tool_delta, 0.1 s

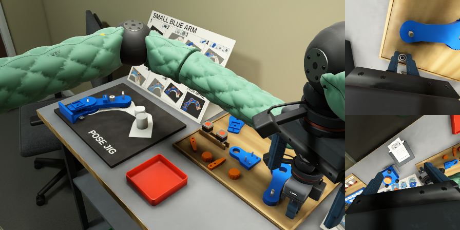R 196 364 325, 0 100 0, -42 0 91, 110. L 303 641 502, 0 100 -1, 66 0 75, 21. Base. Camera 663, 0 58 81, 100 -1 0

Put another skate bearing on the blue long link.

R500500500 L500500494500500500479 B500500500
